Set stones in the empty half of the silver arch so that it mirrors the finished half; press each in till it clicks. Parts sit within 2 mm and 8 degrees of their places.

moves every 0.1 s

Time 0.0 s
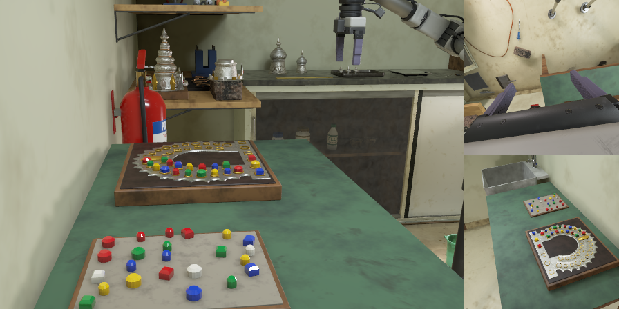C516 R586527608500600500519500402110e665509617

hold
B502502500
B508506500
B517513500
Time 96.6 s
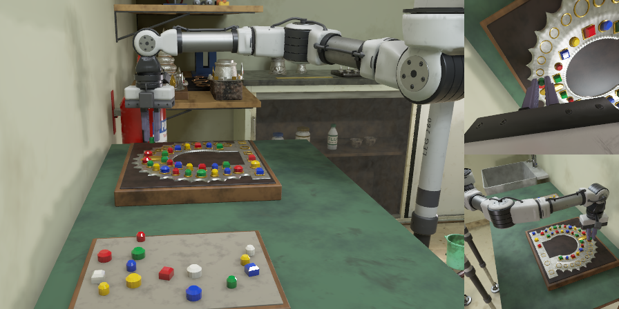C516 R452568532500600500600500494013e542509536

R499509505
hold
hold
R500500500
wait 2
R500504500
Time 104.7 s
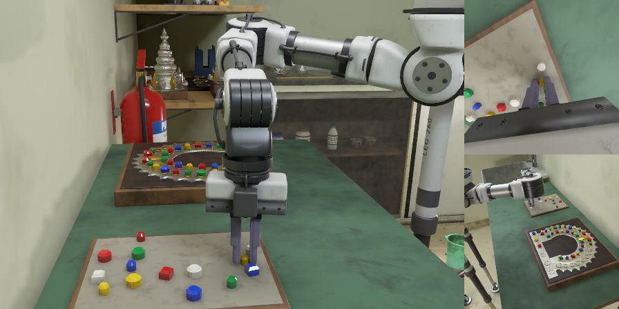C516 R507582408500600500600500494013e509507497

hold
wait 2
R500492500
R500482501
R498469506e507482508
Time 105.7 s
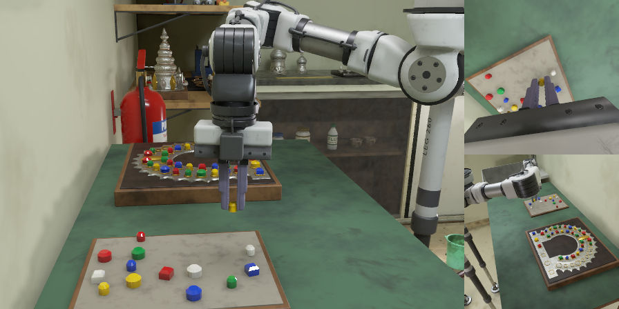C516 R502565423500600500600500492013e517499508

R480497552500502500500e531502540
R481500553500502500500e531503535
R480500553501502500500
R480500553501502500500
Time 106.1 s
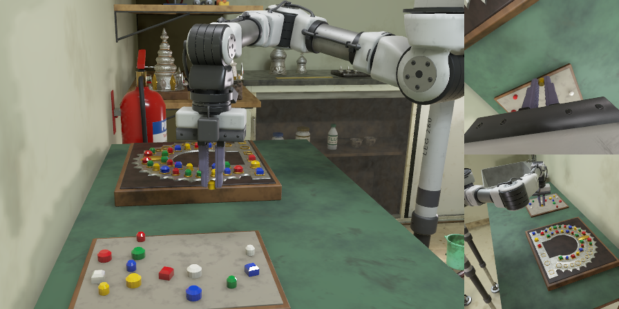C516 R493564445500600500599500489013e529500524

R480501553500502500500e529503524
R481501553500502500500
R481500553501502500500
R480500553501502500500
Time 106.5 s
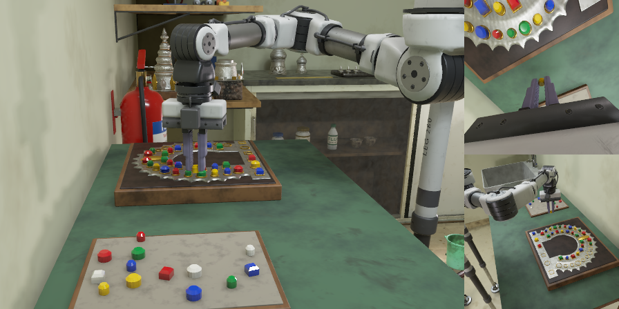C516 R484564467500600500599500486013e541503534

R480500552501502500500e519503512
R481500552500502500500e519501511
R481500553500502501500e515502508
R480501553501502501500e512505507
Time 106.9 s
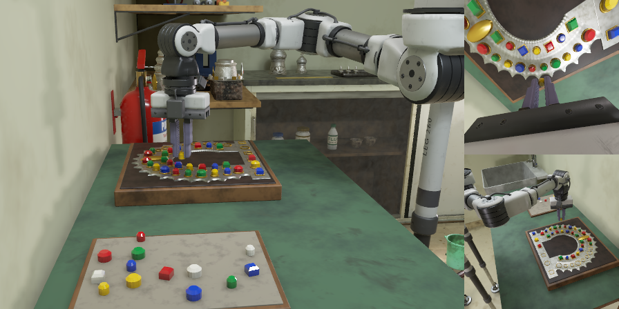C516 R475564490500600499599500483013e548504539

R480501552501502500500e507503504
R481500552500502500500e503503502
R481500553500502500500e501503501
R480500553501502500500e497503499
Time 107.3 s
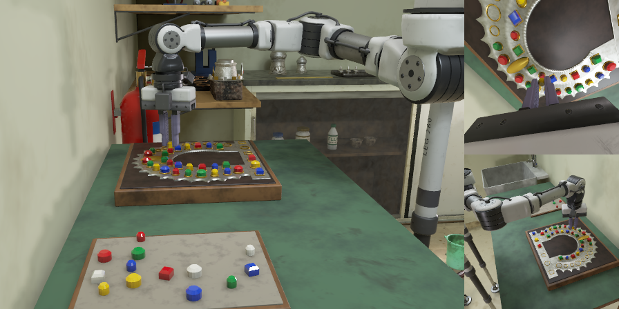C516 R466564512500600499598499481013e550506541

R480500553501502500500e496503498
R481501552501502500500e491504496
R482503549501502501500e490505496
R484507540501502501500e488507495
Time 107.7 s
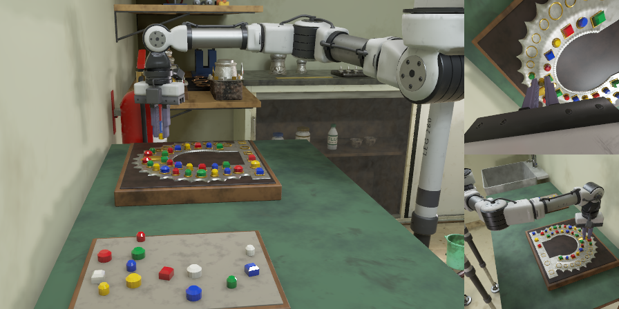C516 R457565534500600500597500478013e547508539

R488510529e488506495
R494511515
R498509504500500500500
hold
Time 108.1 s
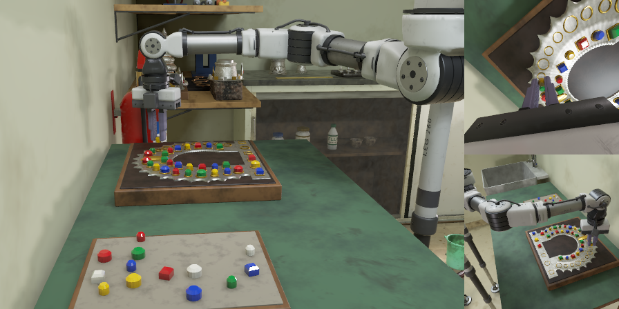C516 R455569539500600500597500477013e544510538

R499502499
hold
hold
hold
R500505500
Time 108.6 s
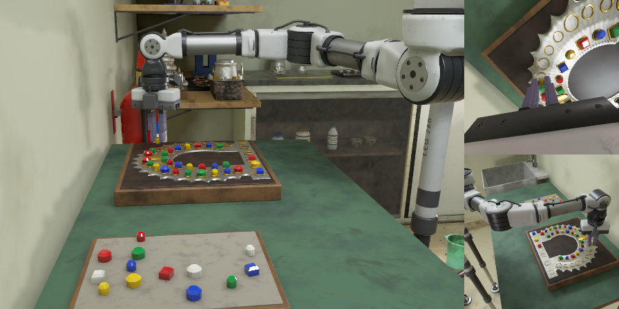C516 R454570539500600500597500477013e544511538

R500509500
R500510500
R500509501
R500508501
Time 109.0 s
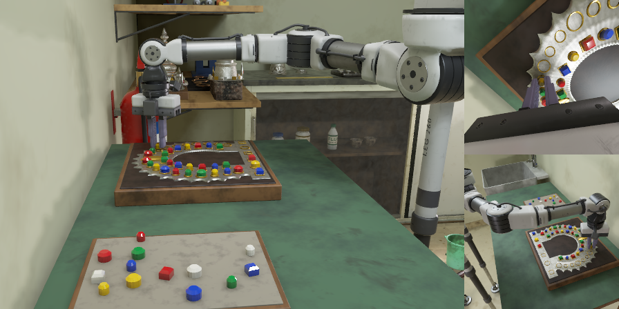C516 R454574539500600500597500477013e544513538

R500507500
R500507499
R500509499
R500511500
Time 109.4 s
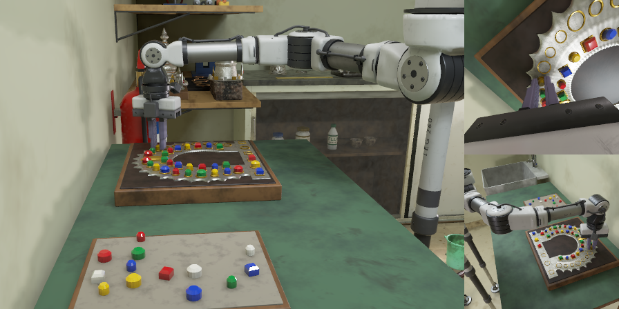C516 R455575539500600500597500477013e544514538

R500512500
hold
hold
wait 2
R499506499
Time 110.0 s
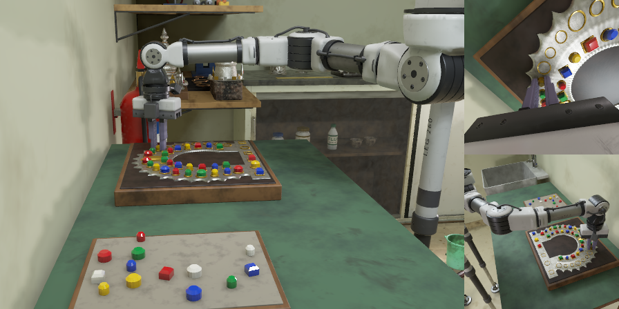C516 R455575539500600500597500477013e544514538

R499502499500500500510
R499501499500500500509
hold
hold
hold
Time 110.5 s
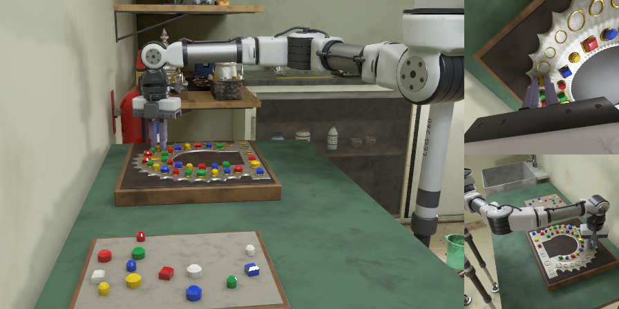C516 R455575539500600500597500477013e544514538

hold
hold
hold
hold
hold
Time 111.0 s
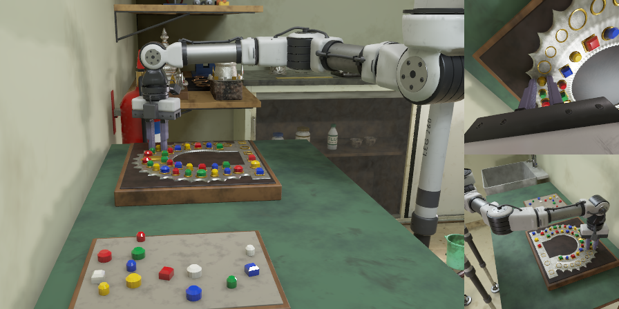C516 R454575539500600500597500477022e544514538

R500491500
R501483498500500500505e501488500
R504480484e503484501
R507483467500501500500
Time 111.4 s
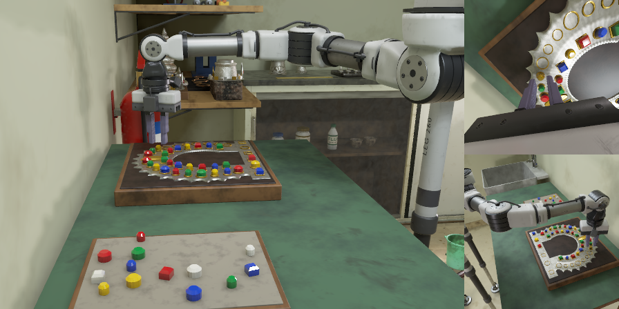C516 R455570537500600500597500477022e545510538

R509490454500502500500
R510496448500502500500e502496501
R511499446500502500500e501496500
R511499445e497496498
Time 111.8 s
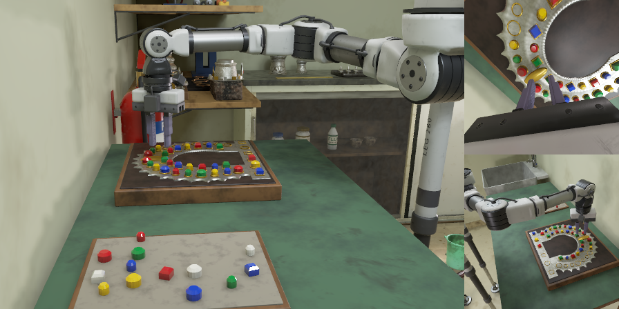C516 R460567516500600500597501474027e546508539

R511500445499502500500e493497496
R511500444e490496494
R511500445500502500500e489495493
R511500445e486496491
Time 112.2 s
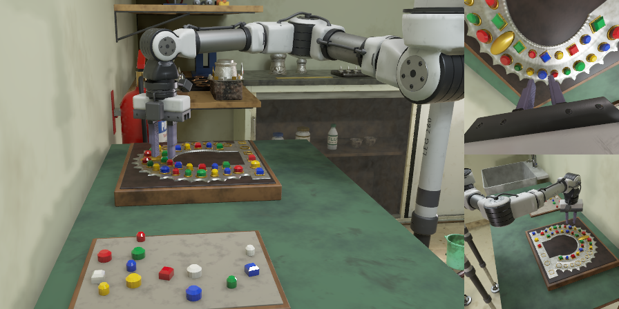C516 R465567492499600500596501472027e543506537

R511500445499502500500e483498489
R511499444e481498487
R511499445499502500500e478498484
R511500445e477497482
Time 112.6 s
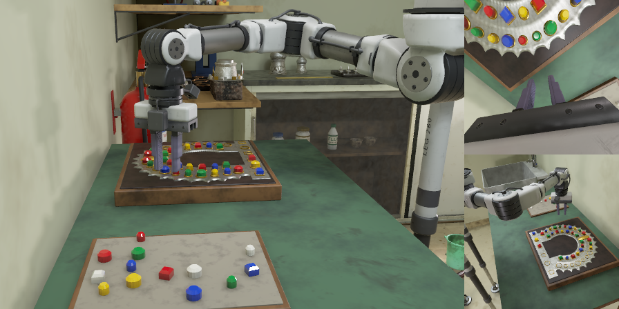C516 R471567469499600500595501469027e535505531

R511500445500502500500e475497479
R512500445e474496476
R512500445500502500500e474499475
R511500445e473499471
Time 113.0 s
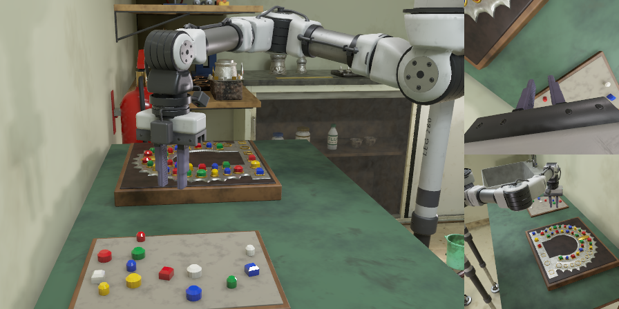C516 R477567445499600501594501467027e525503520

R511500445499502500500e473497467
R511500445e474497465
R511500446499502500500e475499463
R511500445e476500460
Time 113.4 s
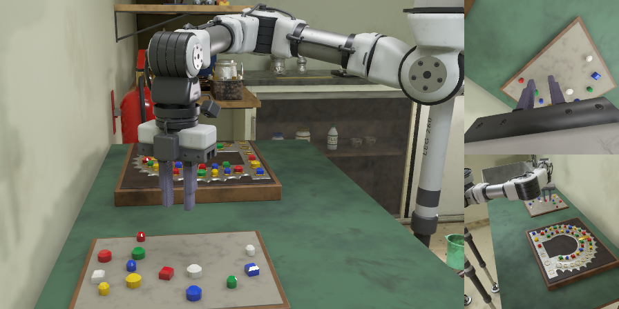C516 R482567422500600500593500464027e514502505

R511500445500502500500e477500456
R511501445e480499456
R511503446500502500500e482502454
R511506449e485504455
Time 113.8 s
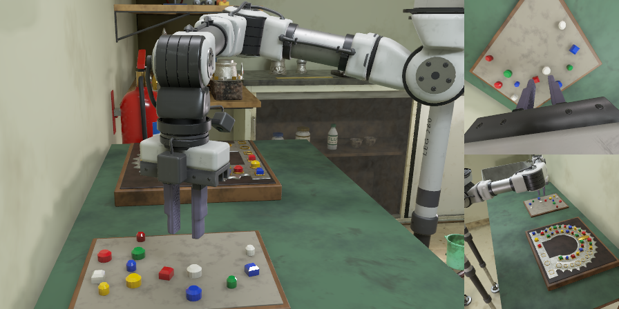C516 R487567398500600501592500462027e506502485

R509513462499501500500e490507467
R505518476
R502516489
R501511496
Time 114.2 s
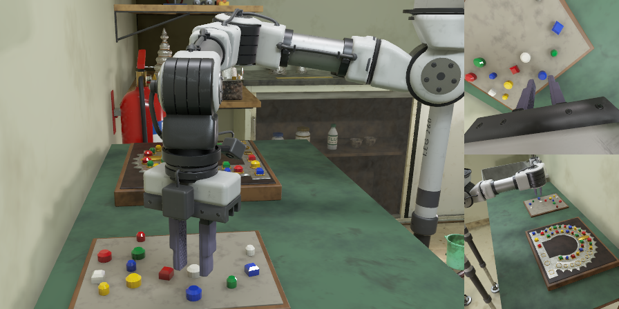C516 R490573387500600500592500461027e503506475

R500505500
hold
hold
hold
hold
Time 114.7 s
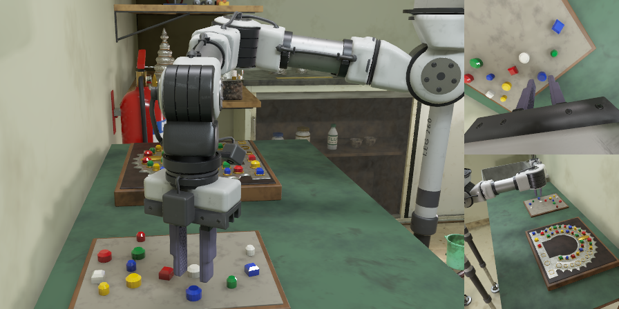C516 R490575387500600500592500461027e503507475

R500508500
R499515500
R500516499
R500511499
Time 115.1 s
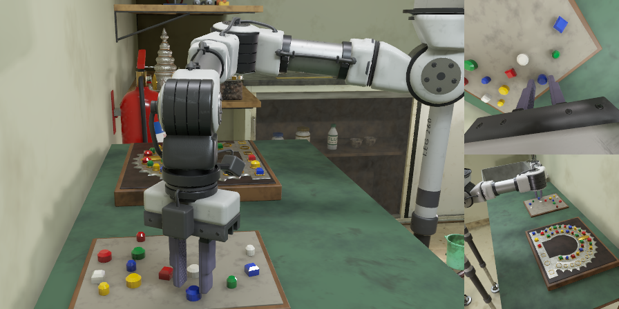C516 R490580386500600500592500461027e502509474

R500507500
R500504500
hold
hold
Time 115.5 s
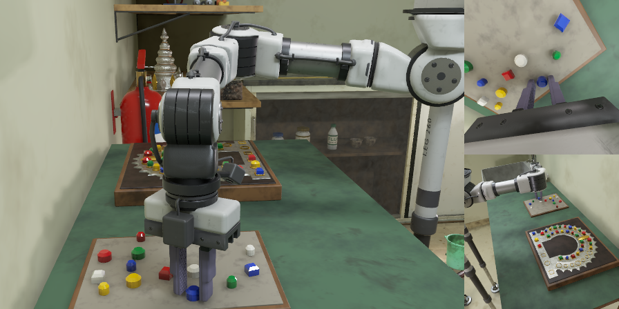C516 R490581386500600500592500461027e502511474

R500500500500500500473
hold
hold
hold
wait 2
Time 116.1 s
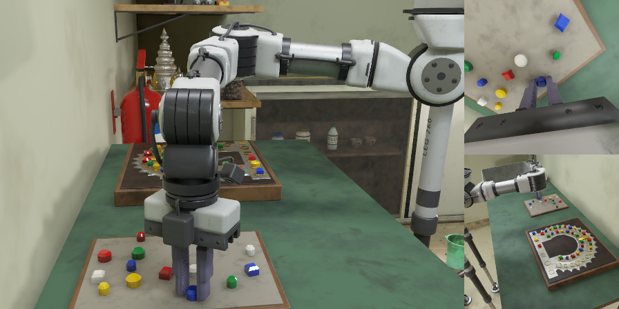C516 R490581386500600500592500461019e502511474

R500492500e501491501
R500482501
R499470507500501500500
R497464515
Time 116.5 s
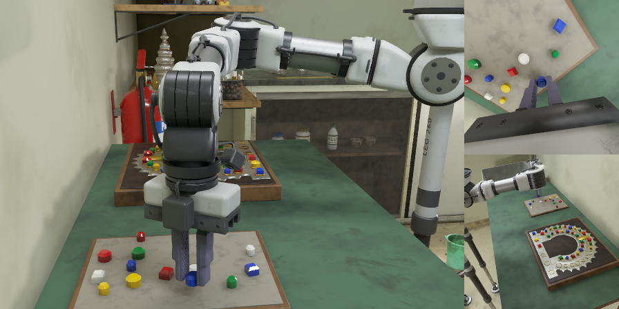C516 R490574387500600500592500460019e503506475

R494468530500501500500e509483526
R493479543500502500500e513487537
R491489551e517492545
R491497554500502499500e519498545
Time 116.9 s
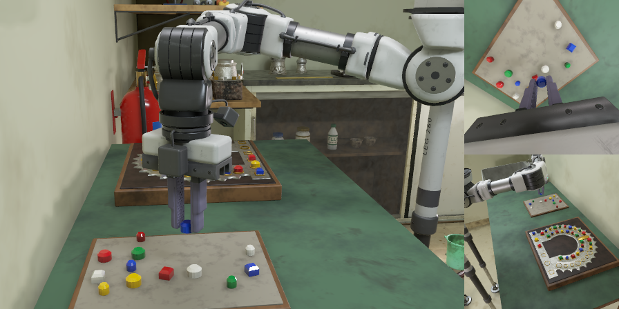C516 R487565404499600499591500458019e508501491

R491500555e521500543
R491500555501502500500
R490500554
R490500554501501500500e526501537
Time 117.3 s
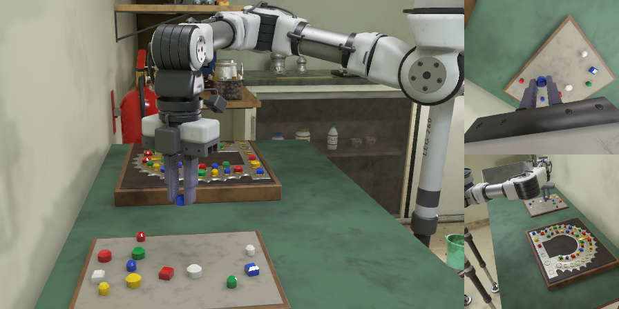C516 R482564427500600500590500456019e517501510

R491501555500502500500e527499533
R491500555
R491500555500502500500
R491500554e527503525
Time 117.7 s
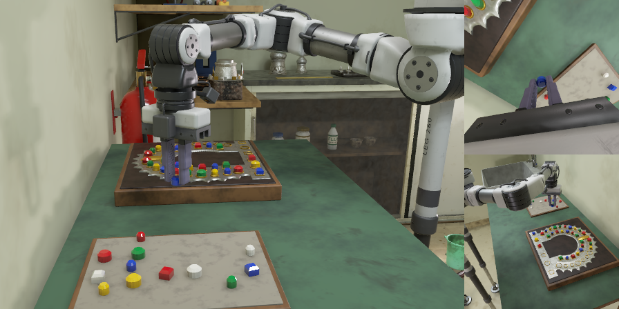C516 R478565450500600499589500454019e529503524

R490500554501502500500e526501522
R491500554501502500500e525500519
R491500555e524501517
R491501554500502500500e522503515
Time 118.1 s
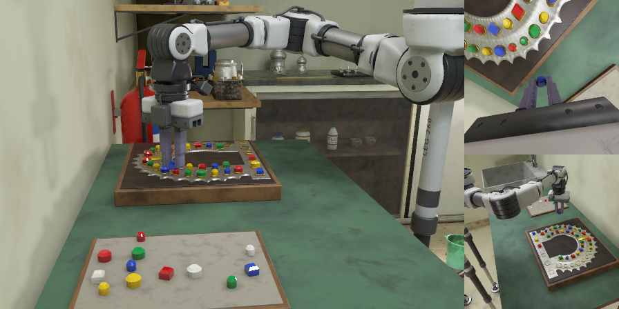C516 R473565474500600500588500452019e539503534

R490500554e520503513
R491500555501502500500e518503511
R491501555e515504509
R491501554500502500500e512504507
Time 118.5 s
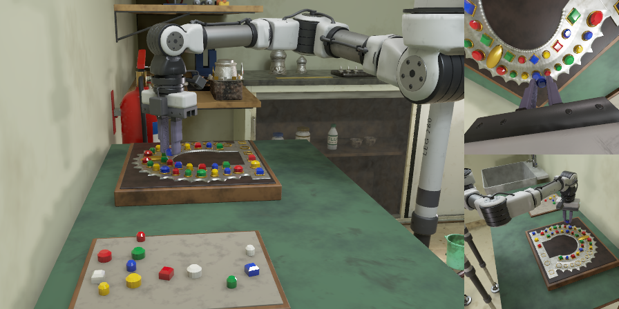C516 R468565497500600500586500450019e547505539

R491500554500502500500e509502505
R491500555501502500500e507503504
R491500555e505504503
R491501554500502500500e501503501
